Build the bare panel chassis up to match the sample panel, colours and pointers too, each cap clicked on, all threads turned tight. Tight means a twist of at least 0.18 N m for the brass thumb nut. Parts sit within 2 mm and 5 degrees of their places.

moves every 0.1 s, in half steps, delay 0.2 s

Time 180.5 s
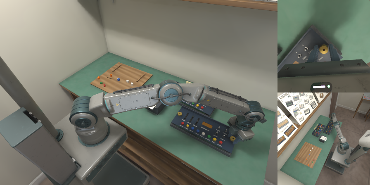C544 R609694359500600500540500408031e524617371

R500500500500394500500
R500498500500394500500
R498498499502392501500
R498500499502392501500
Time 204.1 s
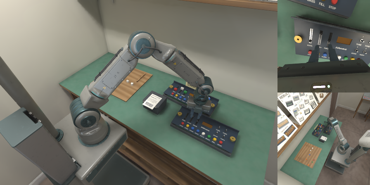C544 R562684394501600500595499469026e491570399

R395500577499486502500
R394500576501486503500
R394500576502484501500
R395500579500486500500
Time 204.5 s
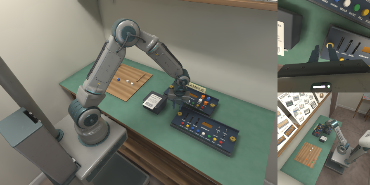C544 R539684411500600500598500479026e477562405

R395498579500486500500e439478518
R395500579499486502500e442482515
R394500576499486502500e442486519
R394500576500486500500
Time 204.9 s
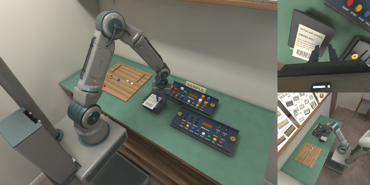C544 R517684428500600500599500490026e464557409

R395500579500484500500
R395500577500484500500
R395500577502486501500
R395500577502486501500
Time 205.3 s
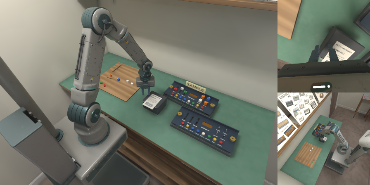C544 R494684444500600500600500501026e450556414

R395500579499486502500
R395500579499486502500
R393500578500486500500
R394500576500486500500
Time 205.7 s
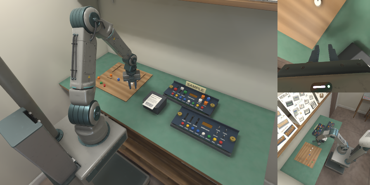C544 R472684461500600500599500511026e438557419

R395500577502486501500
R395500577502486501500
R395500579502486501500e454526527
R393500578500484500500e455530530
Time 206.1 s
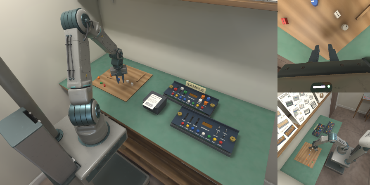C544 R450684477500600500598500521026e426561424

R395500579500484500500
R395500579500486500500
R395502577502486501500
R396504575502486501500
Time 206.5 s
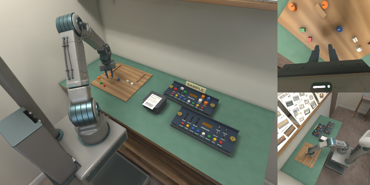C544 R427684494500600500595500532026e416568431

R409520566500488500500
R427536552500490500500
R459546531
R483540512501498503500
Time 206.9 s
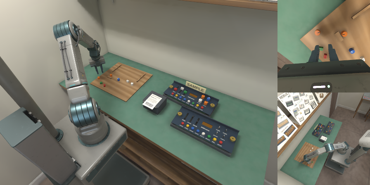C544 R407687509501600499591500541026e407580439

R499524502
hold
hold
hold
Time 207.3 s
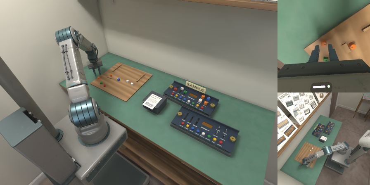C544 R403694512500600500591500542026e406584441

hold
R501518498500496500500
R499536497500492500500
R499544497500490500500
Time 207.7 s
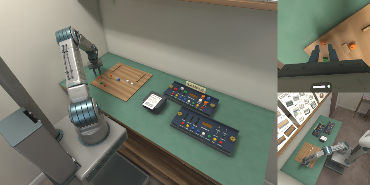C544 R403695512500600500590500543026e406584442

R499538497500490500500
R501522498
hold
hold
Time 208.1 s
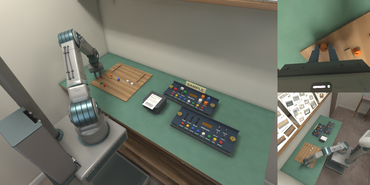C544 R403703511500600499587500549026e406589444

R501500498502500501474
hold
hold
hold
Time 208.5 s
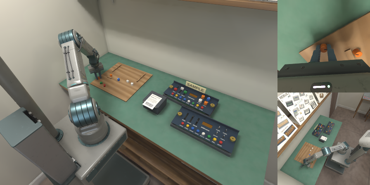C544 R403703511499600500587500549019e406588444

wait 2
R500478500
R502454501
R506424496
R517410488
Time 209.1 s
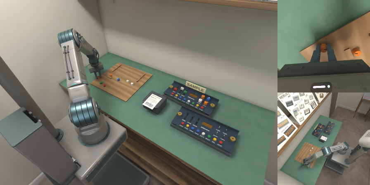C544 R403698512499600500587500549019e406586442

R550426464498498499500
R584456442498496499500
R606480430500494500500
R609492428500494500500
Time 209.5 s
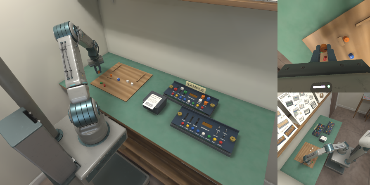C544 R413684504500600500587500550019e411573434

R607498427498496499500e563460470
R607500427498496499500
R609500428500494500500
R610500426500494500500
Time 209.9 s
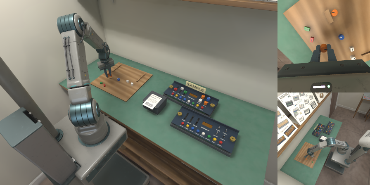C544 R436683489500600500585500553019e424563427

R610500426
R609500428498496499500
R607498427498494499500
R607500427500494500500
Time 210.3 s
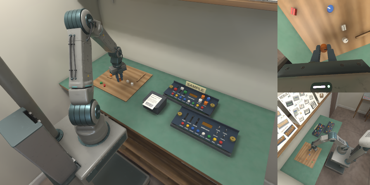C544 R459683473500600500583500556019e437558421

R607500427500496500500
R609500428500496500500
R609500428500496500500
R608500425500496500500
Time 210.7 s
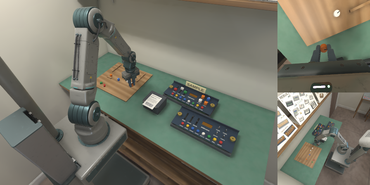C544 R482683458500600500580500559019e449556414

R607500427500494500500
R607500427
R607500427498496499500
R609500428498496499500
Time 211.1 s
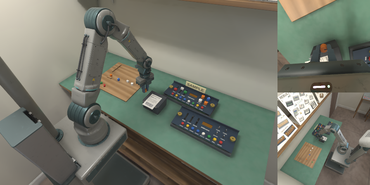C544 R505683442499600500578500562019e462556408

R609500428500494500500
R609500428500494500500
R609500428501496498500e565520464
R607502427501496498500
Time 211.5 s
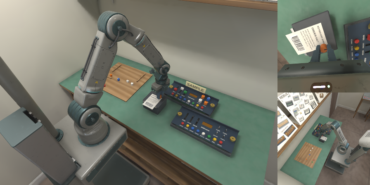C544 R528683426499600500576501565019e475559403

R607500427500494500500
R609500428500494500500
R609500428
R607502427501496498500
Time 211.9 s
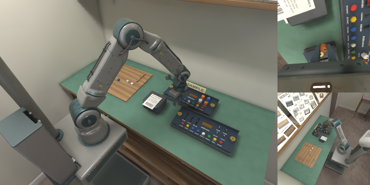C544 R551683411499600500573500568019e488565395

R607502427501494498500
R609502428500494500500
R609500428500496500500
R607502429501496498500
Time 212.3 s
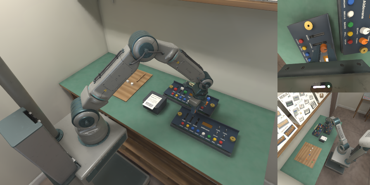C544 R574683395499600500571500571019e502576387

R598504433501496498500
R587508442499496497500
R562518458
R535524477500498500500
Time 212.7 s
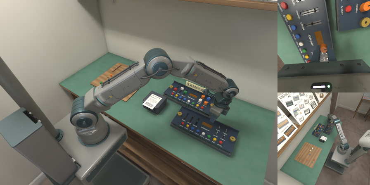C544 R594684380499600500569500573019e514591379

R512516493
R503506499
hold
hold
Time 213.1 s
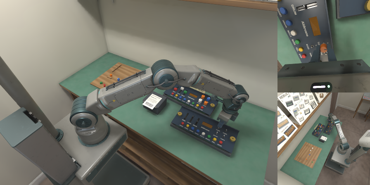C544 R599687377499600500568500573019e518597377

hold
R501510498
R502520496
R504524497
R502520501
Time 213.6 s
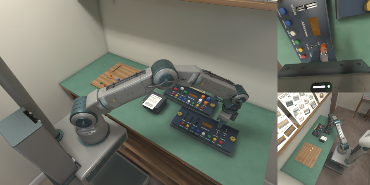C544 R599689377499600500568500573019e518598377

R499518502
R500518500
R500518500
R500516500
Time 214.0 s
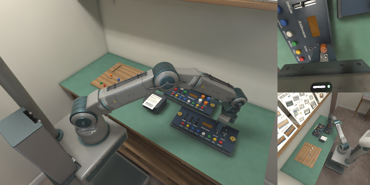C544 R599693377499600500568500573019e519601377

R500516500
R500514500500500500500
R500506500
R500498500
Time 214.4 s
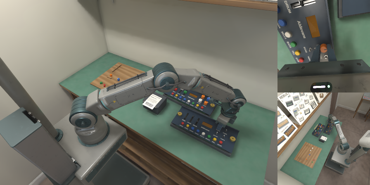C544 R599694377500600500568500573019e519601377

R500496500
hold
hold
R500498500502500501510
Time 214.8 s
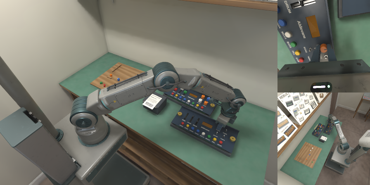C544 R599694377500600499568500573019e519600377

R500500500502500501505
R500502500
hold
hold
hold
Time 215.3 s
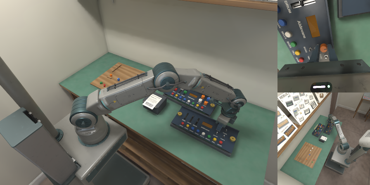C544 R600694377500600500568500573024e519601377

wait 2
R497480501
R490460506500498500500
R468450527500490500500
R442456548500482500503
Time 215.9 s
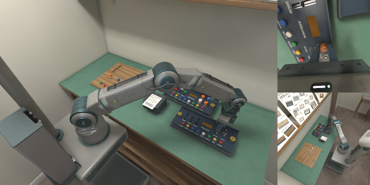C544 R599690378500600500568500574024e518598377

R419472568500476500500
R404488578500472500500
R398498585500470500500
R399498583500470500500e446442530
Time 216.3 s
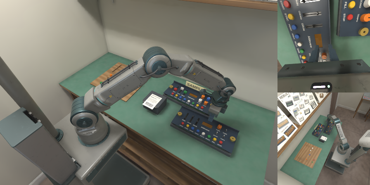C544 R583684391500600500555500584027e508582384

R399500583499470502500e448450526
R400500581499470502500
R399500583500470500500
R399498583500470500500
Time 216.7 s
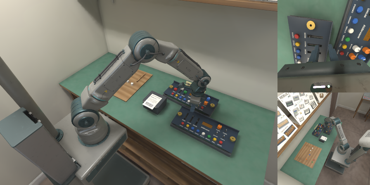C544 R562684408500600500535500594027e496570390

R399498583500470500500
R399498583499470502500
R399500583499470502500
R399500583500470500500
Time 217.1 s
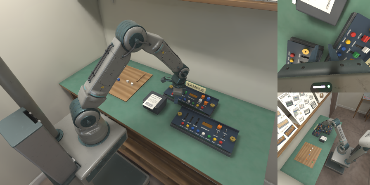C544 R541684426500600500513500599027e485564397

R400500581502470501500
R398498580501470503500
R400498581500470500500
R399500583500470500500
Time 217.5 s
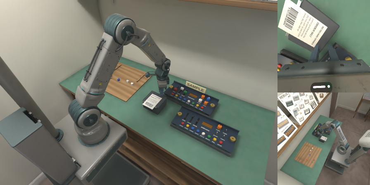C544 R519684444500600500491500600027e476560404

R399500583500470500500
R400500581500470500500
R399500583499470502500e468508536
R399500583499470502500
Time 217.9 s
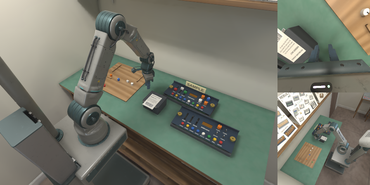C544 R498684461501600500469500595027e466560412

R402500582502472501500
R400500581502470501500
R399500583500470500500
R401502584500470500500
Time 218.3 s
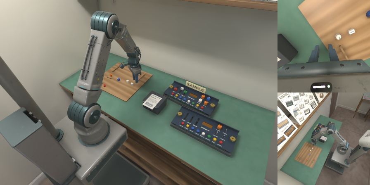C544 R477684479500600500449500586027e459563420

R399500583502470501500
R403502580502470501500
R414520570500474500500
R432538554500480500500
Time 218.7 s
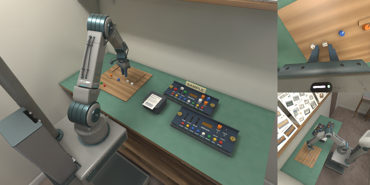C544 R456684497500600500431500573027e450569430

R461546532500488500500
R485540513
R499524502
hold
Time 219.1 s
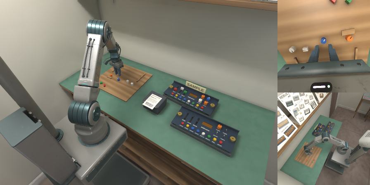C544 R446692505500600499424501565027e447577438

hold
hold
hold
R498518495
R496536489
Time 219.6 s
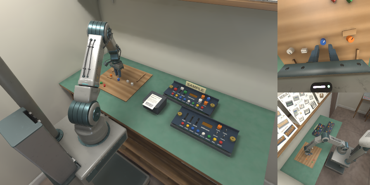C544 R446693505500600500425500566027e447577439

R495544491
R497540496
R498524499
hold
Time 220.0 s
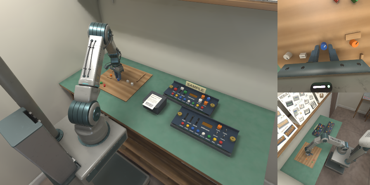C544 R445701503500600500425500566027e447581441

hold
R501500498502500501473
hold
R502500501500500500500
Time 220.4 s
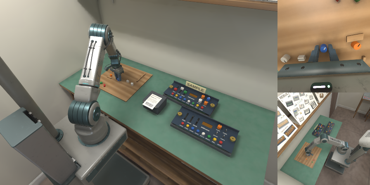C544 R445703503500600500425500566027e447581442

hold
hold
hold
hold
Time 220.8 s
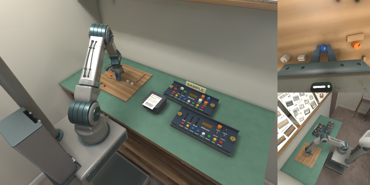C544 R445703503500600500425500566019e447582442

hold
R500478500
R501454498
R504424495500502500500
R515410487500506500500e510448456
R546426462500520500500
